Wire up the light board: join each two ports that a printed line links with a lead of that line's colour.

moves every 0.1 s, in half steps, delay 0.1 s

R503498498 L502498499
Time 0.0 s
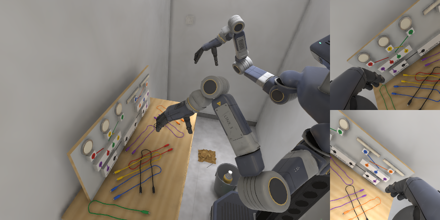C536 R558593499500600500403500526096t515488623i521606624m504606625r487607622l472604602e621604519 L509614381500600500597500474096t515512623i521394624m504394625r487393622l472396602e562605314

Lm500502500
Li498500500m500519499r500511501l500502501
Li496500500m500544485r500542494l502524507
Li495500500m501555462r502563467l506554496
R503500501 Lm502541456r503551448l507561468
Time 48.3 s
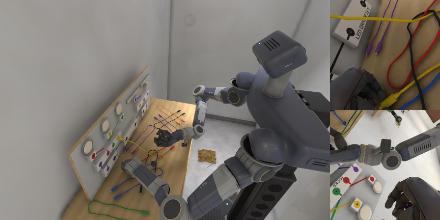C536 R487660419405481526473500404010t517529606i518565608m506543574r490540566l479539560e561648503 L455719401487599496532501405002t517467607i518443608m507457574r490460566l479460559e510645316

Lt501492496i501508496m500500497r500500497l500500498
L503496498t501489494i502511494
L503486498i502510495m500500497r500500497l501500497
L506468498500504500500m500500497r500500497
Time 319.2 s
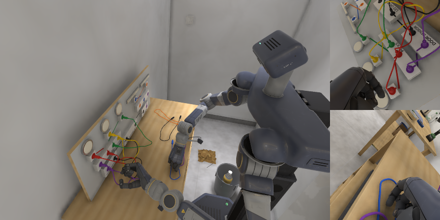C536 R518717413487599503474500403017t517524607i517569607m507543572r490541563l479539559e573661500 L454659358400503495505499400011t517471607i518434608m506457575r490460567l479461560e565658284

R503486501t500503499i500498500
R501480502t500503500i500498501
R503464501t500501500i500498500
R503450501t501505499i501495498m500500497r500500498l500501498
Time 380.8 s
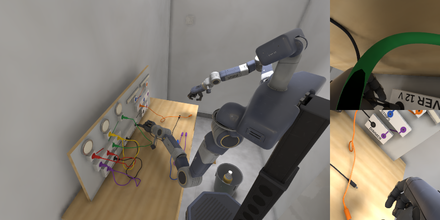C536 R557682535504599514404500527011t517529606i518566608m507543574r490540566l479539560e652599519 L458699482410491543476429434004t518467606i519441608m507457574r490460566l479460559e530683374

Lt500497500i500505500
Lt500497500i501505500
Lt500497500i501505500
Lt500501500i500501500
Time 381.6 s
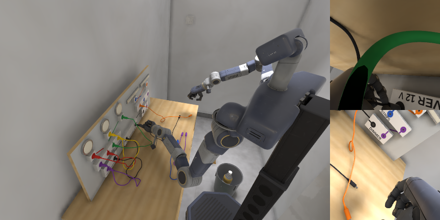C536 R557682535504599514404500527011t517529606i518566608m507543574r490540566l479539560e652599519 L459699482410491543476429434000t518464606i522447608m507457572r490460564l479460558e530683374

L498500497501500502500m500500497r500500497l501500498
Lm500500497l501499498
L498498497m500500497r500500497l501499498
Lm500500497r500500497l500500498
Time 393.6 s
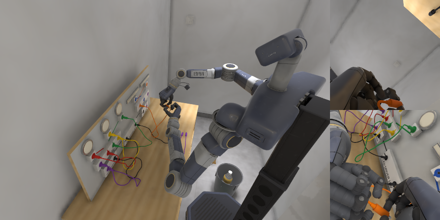C536 R502670497497600504418500443000t518535606i519557607m507545563r490542556l478541551e601614513 L506665493446479581417500444011t517472606i517434608m506457574r490460566l478461560e514672359

L494506512t500495500i500505500
L496504508501502502500
L498502504i500505500
Rt501507497r500501499 L498500501501500502500i500505500
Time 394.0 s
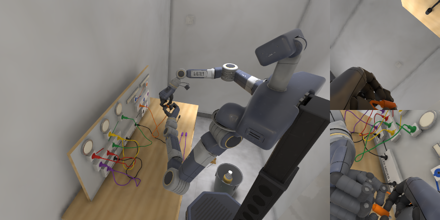C536 R502670497497600504418500443000t518535606i519557607m507545563r490542556l478541551e601614513 L504666495447478582416500446005t517467606i518439608m506457574r490460566l478461560e513672361

Rt501504499i501494497l500501500 Lt500498500i500505500
Rt501503499i501495497 Lt500497500i500501500
Lt501500500i501502499
Lt501495497i501507496m500500498r500500498l501500498
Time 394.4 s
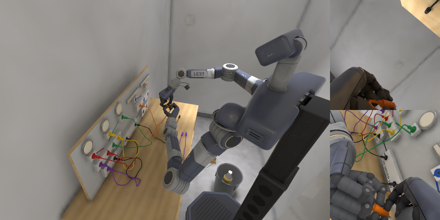C536 R502670497497600504418500443001t518535606i519557608m507545563r490543556l478542551e601614513 L504666495447477582416500446002t517466607i518441608m506457574r490460566l478461560e513672361

Lt501490495i502512494m500500497r500500497
Lt501488494i502512493m500500497l501499497
Lm500500497r500500497
Li503512493m500500497r500500497l501500497
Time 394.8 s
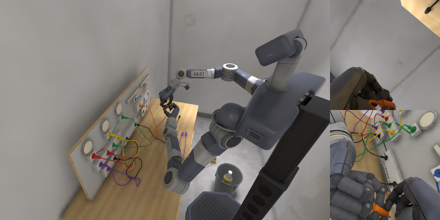C536 R502670496497600504418500443001t518534606i519557607m507545563r490543556l478542551e601614513 L504666495447477582416500446000t517465606i518443608m506457571r490460563l479460557e513672361

Rt500503499i500496498 Lm500500497l500500498
R503498501t500501499i500499499 Lm500500497r500500497l500500498
R501498502t500499500i500501500 Lm500500497l500500498
Rt500498500i500502500
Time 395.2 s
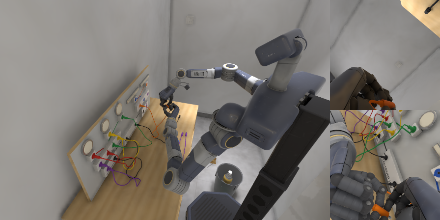C536 R502670497497600504418500443002t518534606i518558608m507545563r490543556l478542551e601614512 L504666495447477582416500446000t517465606i518443608m507457567r490460560l479460554e513672361

R503496501t500496500i500503500 Lm500500497r500499498l500499498
R503490501t500495500i500504499 L504498499
R501484502t499493500i499510500m500499505r500498504l501498503
R499474506i499508500m500498507r500499504l501497505 Lm500499498r500499499l500499499
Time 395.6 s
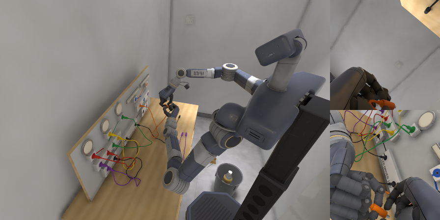C536 R502668497497600504418500443011t518528606i518563607m507544564r490542556l478542551e601613512 L504666495447477582416500445000t517465606i518443608m507457564r490459557l478459552e513672361

R497468507t499500500i499502500m500499509r500498507l501497505
R497472507t500502500l500499505
R503480508501502502500m500501504r500500503 Lr499499499
R514488512501508502500r500500502l500500503
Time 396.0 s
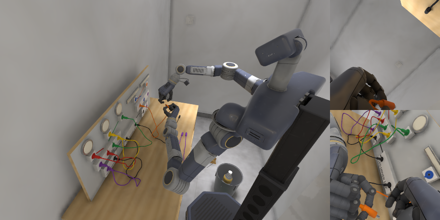C536 R501663499497600504418500443012t517528606i517566607m507543573r490541563l478539558e600611512 L504666495447477582416500446001t517465606i518443608m507456563r490458557l478459551e513672361

R528492522501516502500r500500502
R544500532503524501500e548482523 L502496506497498502500
R560510541503532501500r500500502e567476526 L499494513495494506500
R578524548504540502500e590478528 L497490527490488510500
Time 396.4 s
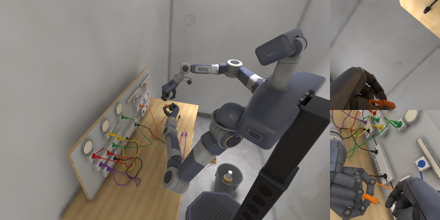C536 R510663506497600507409500458011t517528606i517566607m507544574r490541565l478539559e611607517 L504666497446478581417497444001t517465606i518443608m507456563r490458556l478459551e513671363

R591538554504546502500e594476523 L493486539485482513500
R595542556504548502500l501500500e590466513 L490482553478476518500
R594544554503548501500e576460504 L486480564470470521500
R591544551504548499500 L483478570466466521500
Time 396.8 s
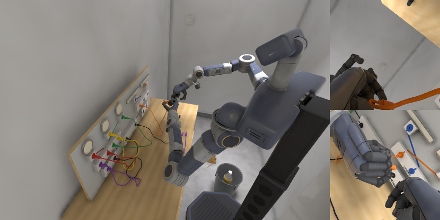C536 R530672518499599511400499493011t517528606i517566607m507544574r490541566l479539559e631600520 L501663508435483574430477433001t517465606i519443608m507456563r490458556l478459551e514674376

R588542549504546499500 L481476571465464520500
R575534541503540501500 L483476573464464518500
R559528532502532499500e537508501 L484474575463464516500
R540518523502524499500e527520503 L480474573466464514500
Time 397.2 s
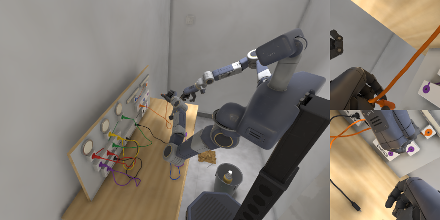C536 R544679527502599513402499520011t517528606i517566607m507544574r490541566l479539559e639594519 L496659521421490560450453427001t517465606i519443608m507455563r490458556l478459551e513670396

R526512513502516499500 L475474569469466512500
R513504505 L468478559471472508500
L463482548477478506500
L461486532487484502500
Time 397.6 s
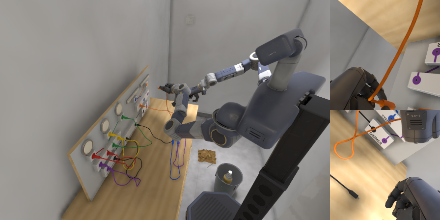C536 R550682531504599513404500529011t517528606i517566607m507544574r490541566l479539559e644597519 L489655537409496541473432432001t517465606i519443608m507455563r490458556l478459551e514650426

L465492520493492500500
L472494509
L480496502
L490498500500500500500
